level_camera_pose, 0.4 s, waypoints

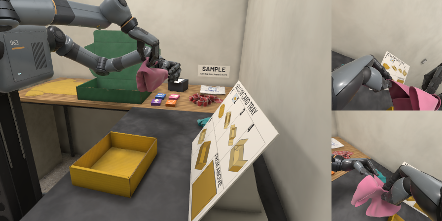R -62 130 870, 1 98 22, 100 0 -6, 1, tips 15 32 124, 24 49 125, 6 50 125, -13 48 121. L 15 189 929, -19 20 -96, -98 0 19, 0, tips 15 -36 124, 24 -51 125, 6 -50 125, -13 -48 121. Base. Camera 444, 0 35 93, 100 -1 0
R484533467501598522600500494001t500500500i500500500m500500500r500500500 L504547482481520404402500519000t500500500i500500500m500500500r500500500 B500500500

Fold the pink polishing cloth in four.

R483535467501595530600500495000t503517495i499494497m500494497r500499500 L504542486482534408402500519000t503483494i499510496m500503499
